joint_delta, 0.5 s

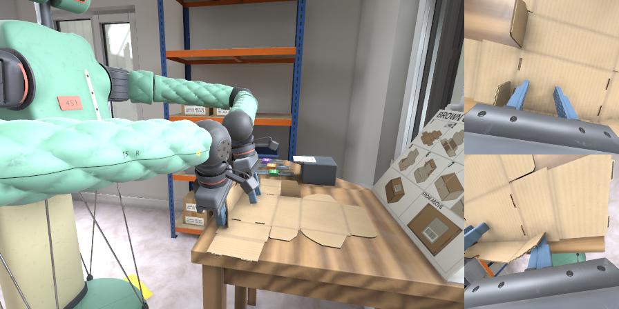R joints 79 55 -90 121 87 -66 67, 646 -150 822, 1 35 -94, -4 -94 -35, 0. L joints 84 34 -96 116 65 -81 83, 699 24 817, 27 -1 -96, -4 -100 0, 50. Torso joints 589. Base. Camera 802 -664 1110, -24 94 -24, 97 25 1

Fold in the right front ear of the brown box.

R504429503450494494524501 L496499497498498502501501 B500500500
